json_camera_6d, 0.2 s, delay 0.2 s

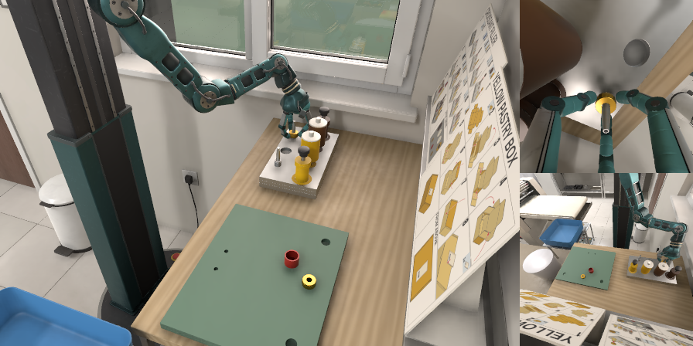R 115 -142 1394, 0 79 62, -94 -21 26, 35, tips 0 -26 152, 22 13 152, -23 13 152. Base. Camera 810, -1 -79 -61
{"arm": {"position": [0.115, -0.142, 1.394], "rotation": [-0.334, 0.582, -0.741, -0.942, -0.206, 0.264], "gripper": 0.035, "thumb": [0.000, -0.026, 0.152], "index": [0.022, 0.013, 0.152], "middle": [-0.023, 0.013, 0.152]}, "base": [0.000, 0.000, 0.000]}

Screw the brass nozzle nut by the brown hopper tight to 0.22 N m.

{"arm": {"position": [0.116, -0.141, 1.393], "rotation": [0.022, 0.614, -0.789, -1.000, 0.020, -0.012], "gripper": 0.038, "thumb": [0.000, -0.028, 0.153], "index": [0.023, 0.014, 0.152], "middle": [-0.024, 0.014, 0.152]}, "base": [0.000, 0.000, 0.000]}
